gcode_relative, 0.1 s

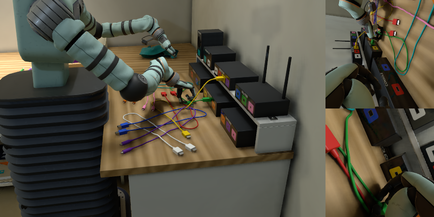R 508 4 0, 15 -26 -95, 98 19 10, 3, tips 13 26 90, 16 47 92, 6 37 62. L 507 331 120, 60 10 -79, -17 99 -1, 7, tips 14 -25 90, 15 -54 91, 5 -36 63. Base. Camera 233 -1137 531, 13 90 -43, 99 -15 -2

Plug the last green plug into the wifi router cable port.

T1 G91 G1 X0.0 Y0.0 Z0.0 A0.0 B0.0 C0.0 S2.3
T1 M100 (index) -0.1 -1.5 -0.5
T2 G91 G1 X0.0 Y0.0 Z0.0 A0.0 B0.0 C0.0 S7.4
